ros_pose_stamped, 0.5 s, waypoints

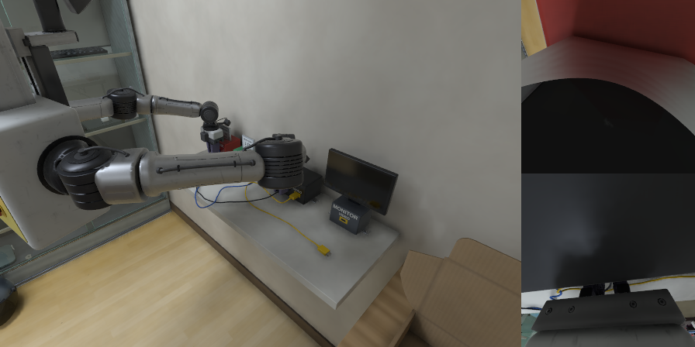R 562 -369 40, 0 0 -100, -22 -98 0, 15. L 645 25 43, 0 0 -100, -21 -98 0, 15. Base. Camera -177 -784 637, 70 48 -53, 56 -83 0
right_pose: {position: {x: 0.5616, y: -0.3689, z: 0.0395}, orientation: {x: -0.994, y: 0.109, z: 0.002, w: 0.002}}
right_gripper: {position: 0.0148}
left_pose: {position: {x: 0.6452, y: 0.0247, z: 0.0430}, orientation: {x: 0.994, y: -0.106, z: 0.001, w: 0.001}}
left_gripper: {position: 0.0148}
base: {forward: 0.0000, left: 0.0000, turn_left: 0.000}

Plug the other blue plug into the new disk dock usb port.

right_pose: {position: {x: 0.5578, y: -0.3699, z: 0.0539}, orientation: {x: -0.993, y: 0.120, z: 0.002, w: 0.002}}
right_gripper: {position: 0.0378}
left_pose: {position: {x: 0.6416, y: 0.0259, z: 0.0569}, orientation: {x: 0.996, y: -0.094, z: 0.000, w: 0.000}}
left_gripper: {position: 0.0328}
base: {forward: -0.0003, left: 0.0001, turn_left: 0.000}
